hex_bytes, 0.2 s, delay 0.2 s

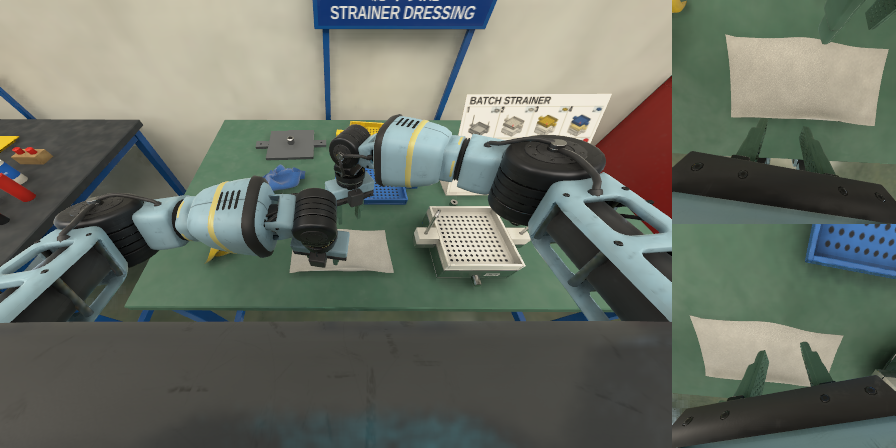R 35 492 377, 2 99 -11, 93 2 37, 45. L -28 491 248, 2 99 15, 99 0 -15, 45. Base. Head 0 54. Camera 573, 0 81 58, 100 0 0

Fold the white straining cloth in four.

82879B88581F7B39559708068BB88782D83472096F800800800800800
